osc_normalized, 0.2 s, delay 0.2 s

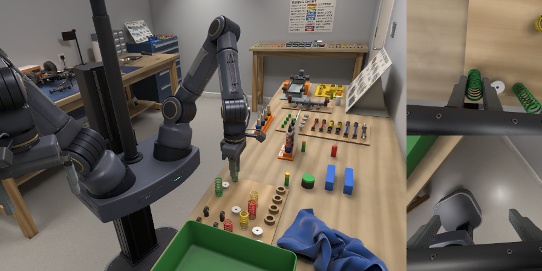R 310 -379 254, 0 1 -100, -39 -92 -1, 110. L 372 161 50, -1 0 -100, 30 -95 0, 24. Base. Camera 854 -449 589, -64 62 -45, 72 69 -7

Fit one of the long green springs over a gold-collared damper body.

[0.000, 0.000, 0.000, 0.000, 0.000, 0.000, -1.00, -0.001, 0.011, 0.248, 0.000, 0.000, 0.000, 0.67, 0.000, 0.000, 0.000]
